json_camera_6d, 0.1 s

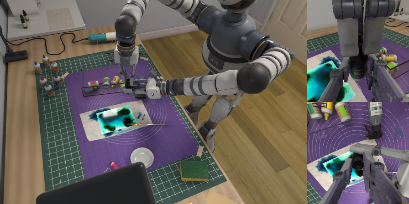R -103 -95 891, -5 66 75, 100 9 -1, 18. L -102 -60 929, -93 -1 37, 26 -72 64, 25. Camera 1529, 5 -66 -75
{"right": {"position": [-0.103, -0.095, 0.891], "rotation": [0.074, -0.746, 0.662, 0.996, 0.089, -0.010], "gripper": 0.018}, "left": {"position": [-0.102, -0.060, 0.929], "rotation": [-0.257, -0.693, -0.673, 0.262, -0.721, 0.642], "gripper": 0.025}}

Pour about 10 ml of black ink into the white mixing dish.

{"right": {"position": [-0.103, -0.095, 0.891], "rotation": [-0.450, -0.680, 0.579, 0.892, -0.314, 0.325], "gripper": 0.009}, "left": {"position": [-0.103, -0.060, 0.930], "rotation": [-0.257, -0.696, -0.671, 0.262, -0.718, 0.644], "gripper": 0.015}}
